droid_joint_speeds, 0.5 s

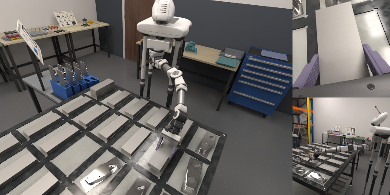R joints -46 94 114 40 42 40 39, 1010 288 49, 68 -18 -71, -26 -97 0, 75. Torso joints 675. Base. Camera 1590 329 820, -78 -23 -58, -32 94 6

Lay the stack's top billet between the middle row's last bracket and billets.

[-0.01, -0.08, -0.01, 0.01, 0.02, -0.08, 0.05, 0.41, 0.000, 0.000, 0.000, 0.000]
